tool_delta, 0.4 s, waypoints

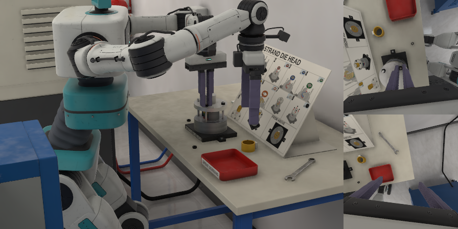R 196 482 1426, 0 100 0, 2 0 -100, 128. L 104 582 1819, 1 100 0, -95 1 -32, 12. Base. Camera 706, -1 32 95, 100 2 0

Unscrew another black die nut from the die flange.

R500500500 L499501500499500392488 B500500500
